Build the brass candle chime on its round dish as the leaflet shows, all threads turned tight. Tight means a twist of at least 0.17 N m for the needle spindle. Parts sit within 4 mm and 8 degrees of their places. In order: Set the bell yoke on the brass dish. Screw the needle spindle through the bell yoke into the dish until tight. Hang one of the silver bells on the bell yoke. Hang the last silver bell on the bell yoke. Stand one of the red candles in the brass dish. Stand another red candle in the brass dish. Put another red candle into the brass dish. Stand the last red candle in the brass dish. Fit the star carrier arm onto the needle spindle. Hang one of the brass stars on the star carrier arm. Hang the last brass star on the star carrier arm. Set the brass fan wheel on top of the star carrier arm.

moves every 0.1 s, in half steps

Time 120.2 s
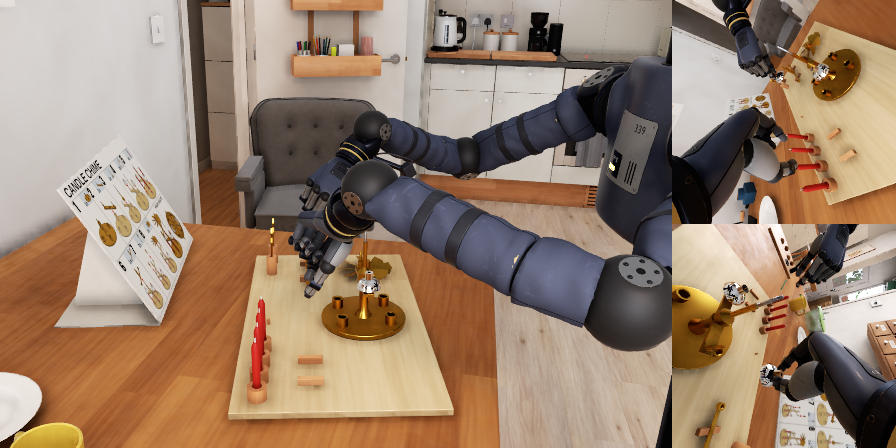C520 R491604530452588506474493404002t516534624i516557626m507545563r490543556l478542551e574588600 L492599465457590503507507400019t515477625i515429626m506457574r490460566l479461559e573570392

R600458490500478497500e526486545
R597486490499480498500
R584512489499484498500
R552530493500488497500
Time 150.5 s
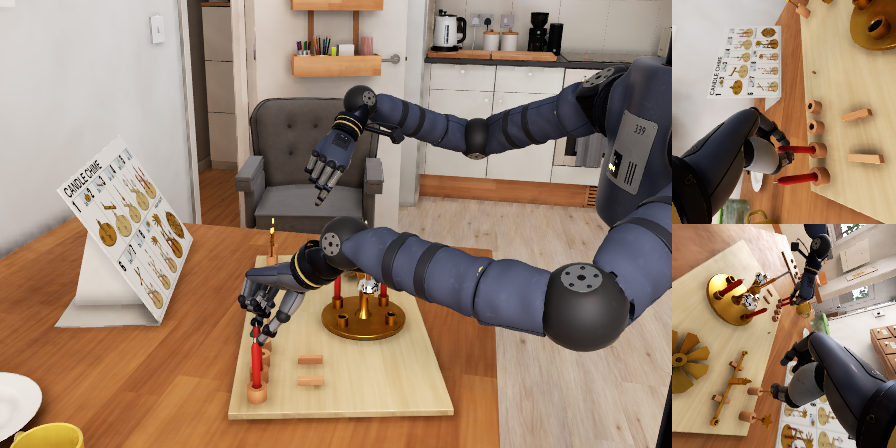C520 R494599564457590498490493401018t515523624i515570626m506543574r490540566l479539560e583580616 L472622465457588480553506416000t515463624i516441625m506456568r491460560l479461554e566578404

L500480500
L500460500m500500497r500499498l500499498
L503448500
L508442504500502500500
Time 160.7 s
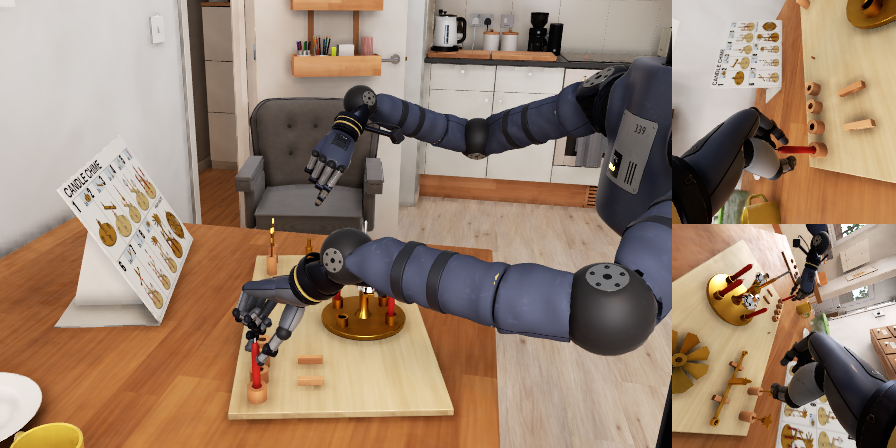C520 R494599564457590498490493401018t515523624i515570626m506543574r490540566l479539560e583580616 L473621453457588480553507416010t515471625i515435626m507457574r490460566l479461560e570575397

Li500506500
Lt500494500i501507500
Lt500495500i501507500
hold
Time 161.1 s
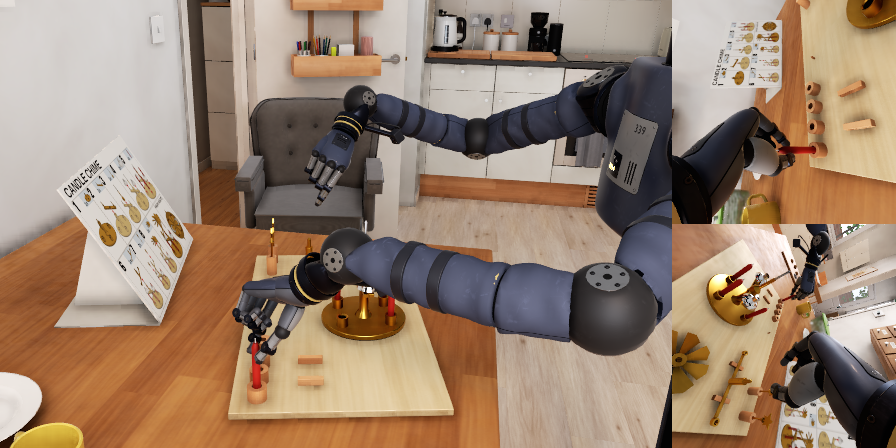C520 R494599564457590498490493401018t515523624i515570626m506543574r490540566l479539560e583580616 L473621453457588480553507416002t515466625i516442626m507457574r490460566l479461560e570575397

Lt500495498i501506498l500500499
Lt501491497i502509496m500500497r500500497l500500498
Lt501488496i502510496l501500497
Lt501487496i501511496m500500497r500500497
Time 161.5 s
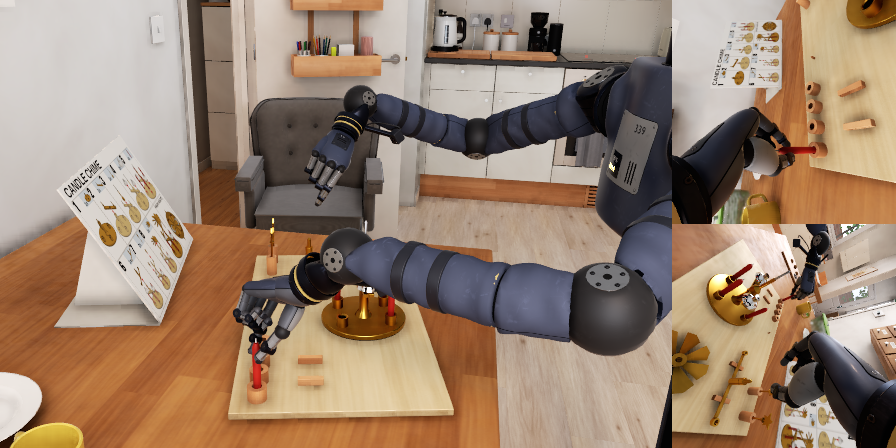C520 R494599564457590498490493401018t515523624i515570626m506543574r490540566l479539560e583580616 L473621453457588480553507416001t515466625i517443626m507457572r490460564l479461558e570575397

Lm500500497r500500497l501500497
Lt502488496m500500497r500500497
hold
Lt502489497m500500497r500500497l500500498
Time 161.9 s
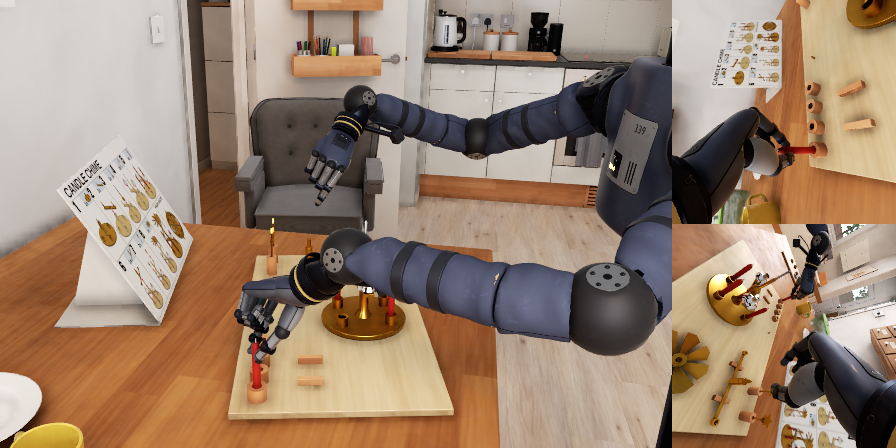C520 R494599564457590498490493401018t515523624i515570626m506543574r490540566l479539560e583580616 L473621453457588480553507416000t515465624i516443626m507456569r491460560l480461555e570575397

L500496500
L500478500m500500497r499499497l500499498
L500460500
L502448503500506500500m500500497l500499499
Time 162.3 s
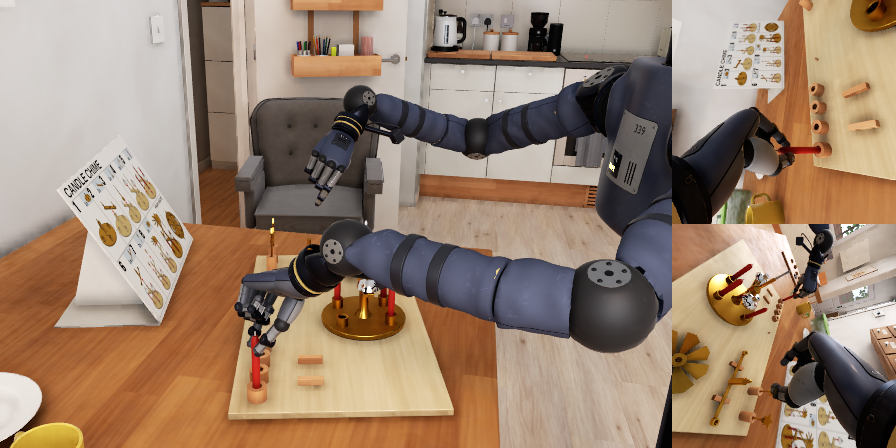C520 R494599564457590498490493401018t515523624i515570626m506543574r490540566l479539560e583580616 L472617453457588480554507416000t515465625i516443626m507456565r490459557l479460552e570573397

L509444508500514500500
L522440529500524500500m500499498r500499499l500499499e496470491
L535444554500532500500
L544454569500536500500
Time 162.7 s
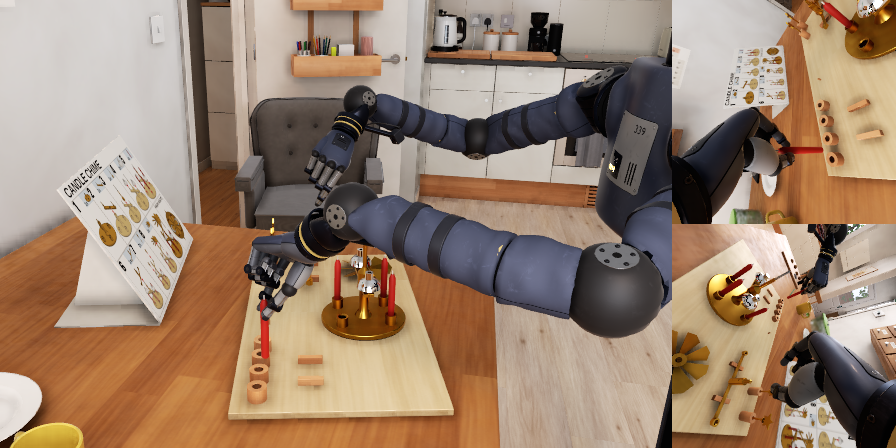C520 R494599564457590498490493401018t515523624i515570626m506543574r490540566l479539560e583580616 L477605460454588487539507408001t515465625i516443626m507455563r490458556l478459551e569568395

L551466574502538499500t503488496r500498499l500499499
L552478576502540499500
L550484577500540500500
L550492577500540500500
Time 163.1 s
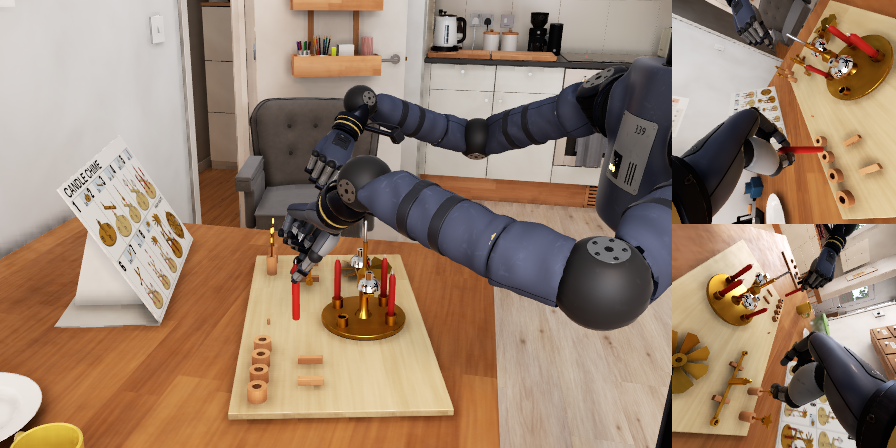C520 R494599564457590498490493401018t515523624i515570626m506543574r490540566l479539560e583580616 L488599476452588501511507401001t515465624i516443626m507455563r490457556l478458551e567567397

L550496577502538499500
L551502579500538497500e482502529
L553508580500538500500
L549522576500536500500
